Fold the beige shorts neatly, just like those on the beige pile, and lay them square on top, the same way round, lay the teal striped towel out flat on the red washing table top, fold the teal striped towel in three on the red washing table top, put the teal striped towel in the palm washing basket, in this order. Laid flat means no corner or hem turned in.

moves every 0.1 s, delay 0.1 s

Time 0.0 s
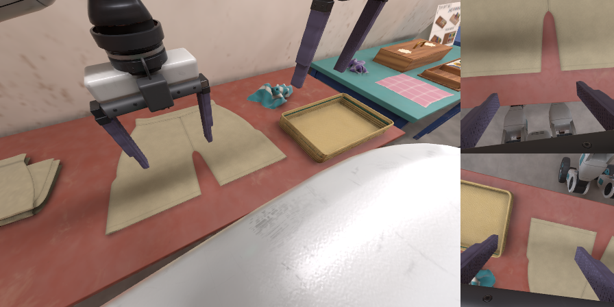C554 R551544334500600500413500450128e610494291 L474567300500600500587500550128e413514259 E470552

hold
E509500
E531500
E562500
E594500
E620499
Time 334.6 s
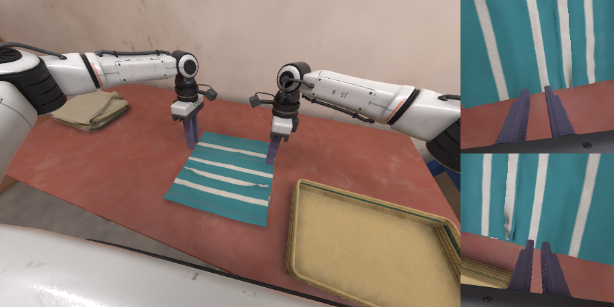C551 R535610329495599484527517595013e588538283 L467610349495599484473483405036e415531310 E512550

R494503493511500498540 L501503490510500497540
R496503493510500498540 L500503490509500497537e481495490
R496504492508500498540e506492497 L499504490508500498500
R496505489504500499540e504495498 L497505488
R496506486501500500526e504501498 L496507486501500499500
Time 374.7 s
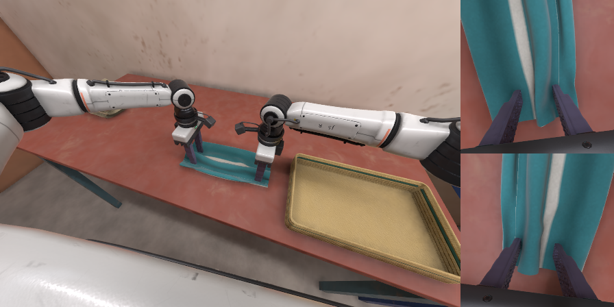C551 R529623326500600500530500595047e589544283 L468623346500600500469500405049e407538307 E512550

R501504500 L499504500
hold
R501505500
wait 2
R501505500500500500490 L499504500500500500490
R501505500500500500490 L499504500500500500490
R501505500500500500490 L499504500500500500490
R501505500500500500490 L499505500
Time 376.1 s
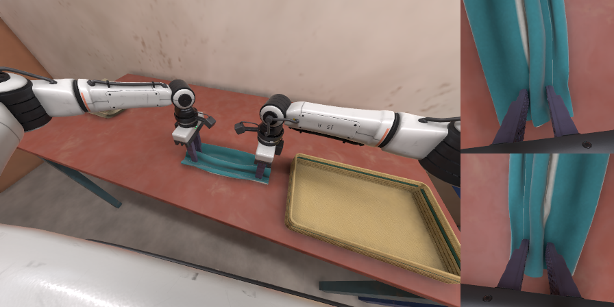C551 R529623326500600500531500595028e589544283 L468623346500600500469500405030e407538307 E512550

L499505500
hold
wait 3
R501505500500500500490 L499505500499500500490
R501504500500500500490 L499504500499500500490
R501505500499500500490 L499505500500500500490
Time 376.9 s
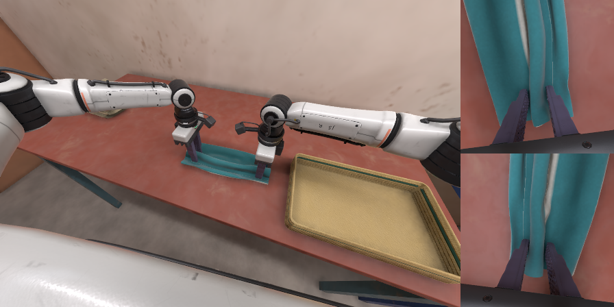C551 R529623326500600501531500595028e589544283 L468623346500600500469500405030e407538307 E512550

L499505500500500500490
R501504499500500499490 L499504501500500500490
R501505499500500499490 L500505501500500500490
R501505500500500500494 L499504501500500500490
R501505500499500500494 L499504501500500500493
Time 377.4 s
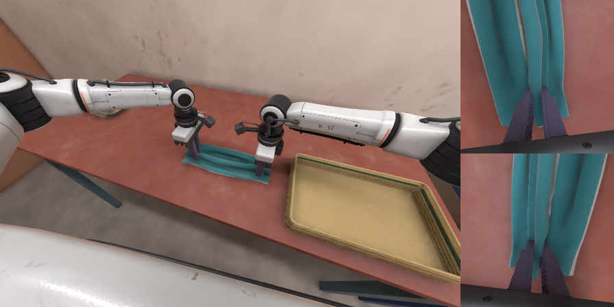C551 R529623326500600500530500595010e589544283 L468623346500600500469500405013e407538307 E512550

R501505500499500500495 L499504501500500500493
R501505500500500500495 L499505501500500500493
R501505501500500500495
L499504501500500501494
L499504501500500501494
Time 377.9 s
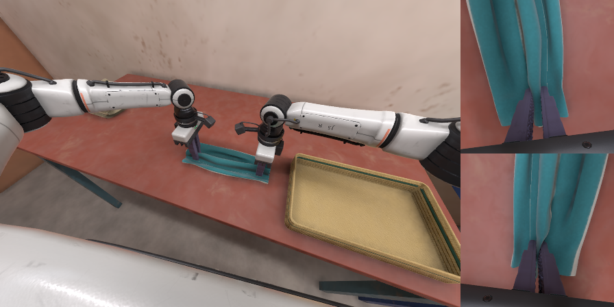C551 R529623326500600500530500595005e589544283 L468623346500600500469500405012e406538307 E512550

L499505501500500500494
hold
R501505501500500500490
L499504501
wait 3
R501503501 L499502500
R501501501 L499500500
R501497500500501499500 L499496501499499501500
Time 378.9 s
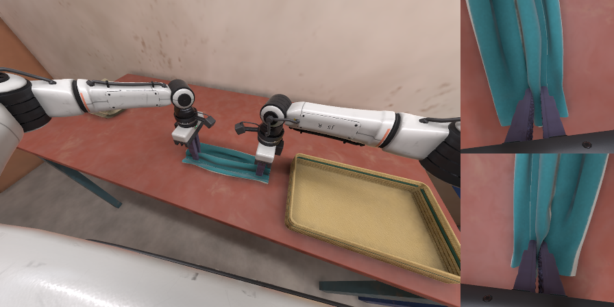C551 R529623326500600500530500595005e589544283 L468623346500600500469500405011e406538307 E512550

R501493500 L499493501
R500491500 L500491501
R500490500 L500490500
R501491501 L500491501
R501491502 L500491502
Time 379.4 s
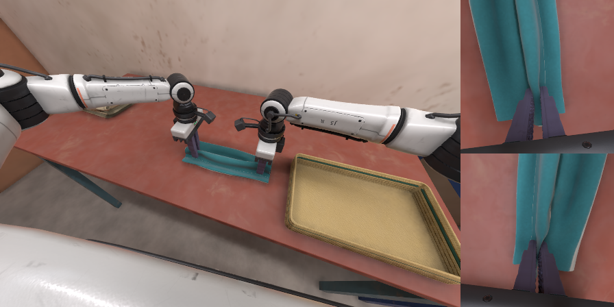C551 R529619326501600500531500595005e589542283 L468619345499600499470499405011e406537306 E512550

R500491502 L501491502
R500491501 L501491501
R500493501 L500493501
R501495501 L500495501
hold
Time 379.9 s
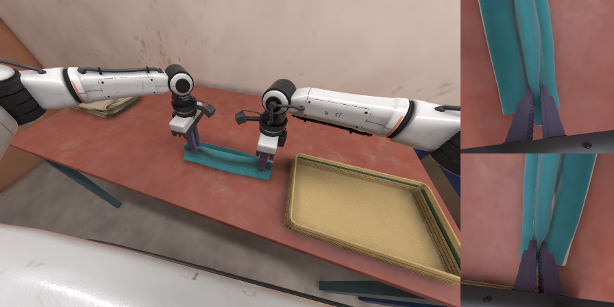C551 R529615327501600500531500595005e589539283 L469614346499600499470499405011e406535307 E512550

hold
R500500500 L500500500
hold
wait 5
R500502500 L500502500
R500504499 L500505500
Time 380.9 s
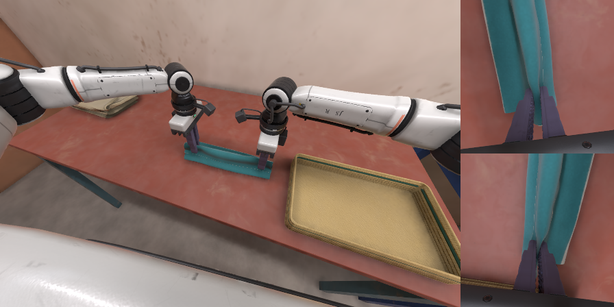C551 R529614327501600500531500595005e589539283 L469614346499600499470499405011e407535307 E512550

R500507499 L500508499
R500509499 L500509499
R499509499500500501500 L500510499501500499500
R499509499 L500510499
R499509499 L500509499
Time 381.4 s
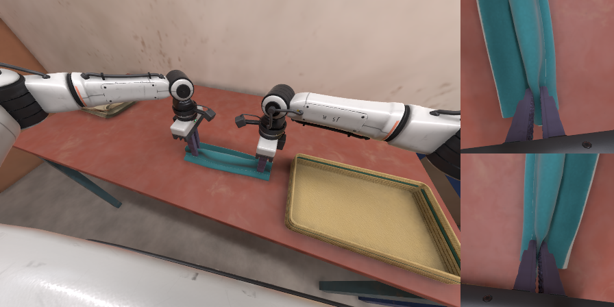C551 R529618326500600500531500595005e589541283 L469618346500600500470500405011e406537306 E512550

R500509499 L500509499
R500507499501500500500 L500508499
R500505499 L500506499
R500505499
R501505500
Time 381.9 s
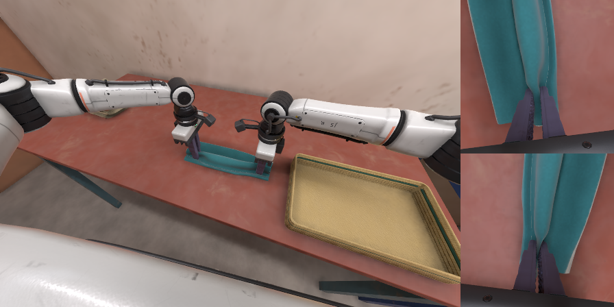C551 R529621326500600501531499595005e589543283 L469622346500600500470501405011e406539307 E512550

hold
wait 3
R501505499499500500500 L500500501500500500510
L500500501500500500507
R501504498
hold
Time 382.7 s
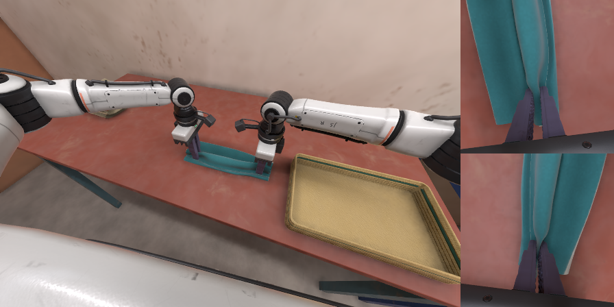C551 R529621326500600501531499595005e589543282 L469622346500600500470500405011e406539306 E512550

L500500500
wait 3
L500500500500500500491
L500500500500500500491
L500500500500500500491
L500501500500500500493
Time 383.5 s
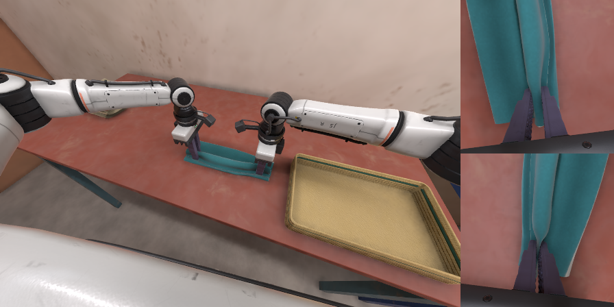C551 R529622326500600501531500595005e589543282 L469622345500600500470500405014e406539306 E512550

L500501500500500500494
L500500500500500500494
L500500500500500500495
L500500500500500500495
L500500500500500500495
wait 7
R501499500 L500498500e501495501
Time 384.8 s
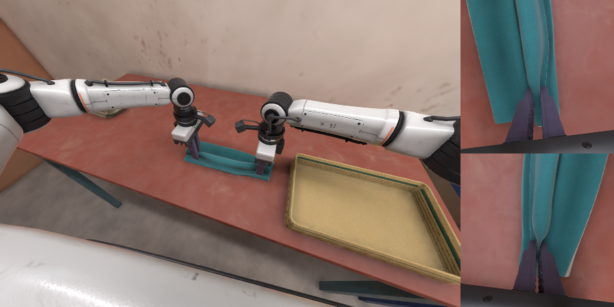C551 R529622326500600501531500595005e589543282 L469622345500600500470501405011e406539306 E512550

R501497500 L500495501
R501494500 L500492501
R500490500 L500489500499500501500
R500488500499499500500 L500488500
R500489500 L500488501
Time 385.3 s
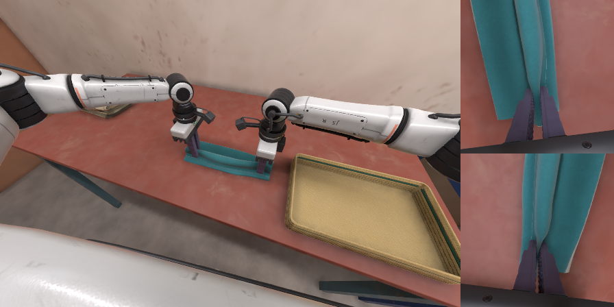C551 R529619326500600500531500595005e590542282 L469619346500600500470500405011e406536306 E512550

R500489501 L500488501
R500488501 L500488501
R501488501 L501488501
R500489501 L501488501
R500488501 L500489501
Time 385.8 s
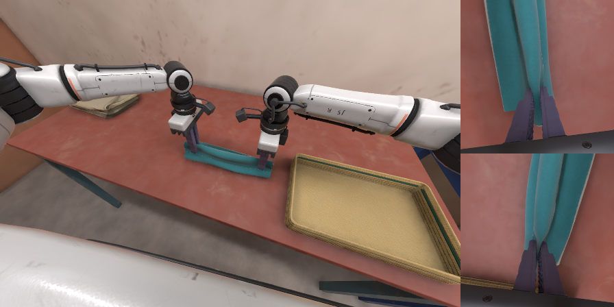C551 R529612326500600500530500595005e590539282 L469612346500600500470500405011e406534306 E512550

R500488501 L500489501
R501488501 L500488501
R500489501 L500488501
R500491501 L500491501
R500493500 L500494501
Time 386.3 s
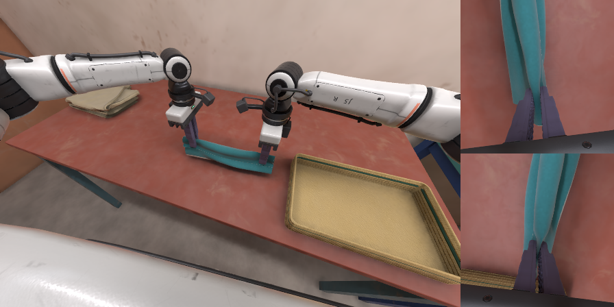C551 R529606327500600500530500595005e590536282 L469605347500600500470500405011e406531306 E512550

L500497500
hold
hold
hold
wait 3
R500497501 L500497501
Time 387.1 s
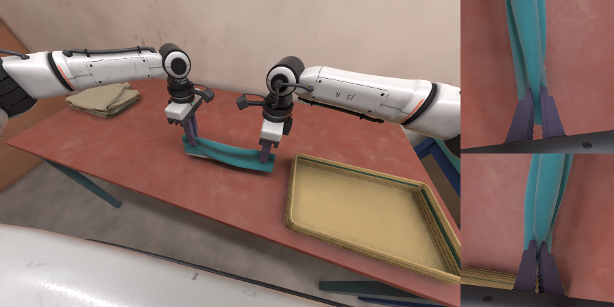C551 R529604327500600500530501595005e590535282 L469604347500600500470500405011e406531306 E512550

R500493502 L500493501
R501489502 L501490502
R501487502 L501488502
R501486503501501499500 L501486502e501490499
R500485502 L500486501
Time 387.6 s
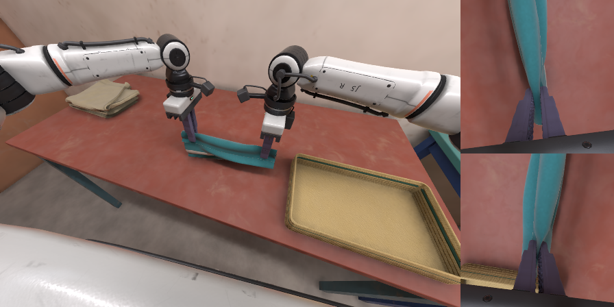C551 R530599328500600500530500595005e589533282 L469599348500600500470500405011e407529306 E512550

R499485501500500500500 L500486501
R500486501 L501486501
R501486501 L501485501
R500486500 L500485501
R499485500 L500486500
